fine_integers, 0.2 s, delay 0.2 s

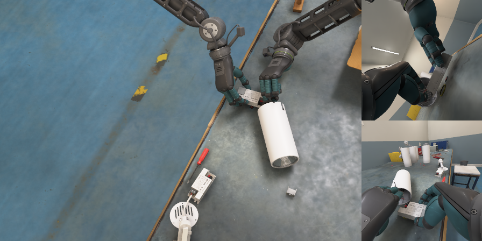R 454 238 36, -7 62 -78, 99 10 -1, 34, tips 14 22 124, 23 71 125, 6 71 125, -10 43 56. L 460 323 45, 74 37 -56, -66 33 -67, 5, tips 15 -32 124, 16 -61 125, 6 -44 75, -10 -40 66. Base. Camera 1242 498 1352, -42 -27 -87, -42 90 -8
45404,23848,3647,-17263,-19090,-5941,3407,1449,2213,12416,2282,7133,12518,577,7105,12492,-995,4340,5557,45992,32279,4477,-14018,16606,-2755,488,1474,-3228,12419,1582,-6068,12522,624,-4363,7475,-994,-4020,6626,0,0,0

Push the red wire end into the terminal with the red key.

45377,23841,3641,-17258,-19087,-5940,1904,1773,5306,11417,2135,5430,12020,543,5759,11999,-994,4280,5582,47062,32799,3759,-13804,16741,-2526,451,1482,-3243,12419,1525,-6042,12527,629,-4318,7424,-996,-4019,6636,0,-8,-3
